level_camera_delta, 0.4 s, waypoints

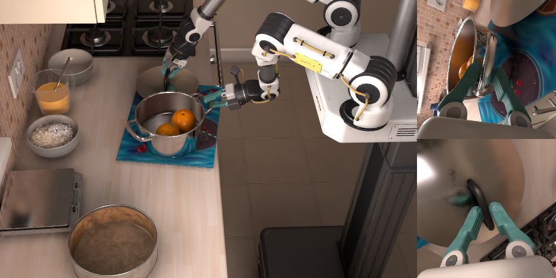R -112 1183 1580, -41 91 5, -90 -42 12, 9. L 29 1180 1427, -94 34 2, 34 92 20, 15. Camera 1280, 1 69 73, 100 -2 0

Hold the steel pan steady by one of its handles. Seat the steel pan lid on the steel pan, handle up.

R499407501500485500491 L501500500500500500494
